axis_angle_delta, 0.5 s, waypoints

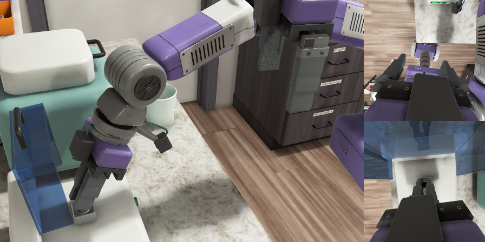R 701 23 121, 43 13 -89, 28 -96 0, 13. L 422 83 348, 0 0 -100, 0 -100 0, 94. Camera 636 520 607, -15 -81 -57, -98 18 2

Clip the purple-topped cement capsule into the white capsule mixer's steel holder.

right position: -0.1 0.0 0.3; rotation: 0.09 -0.98 0.15 0.2; gripper: 3.6
left position: 0.0 0.0 0.0
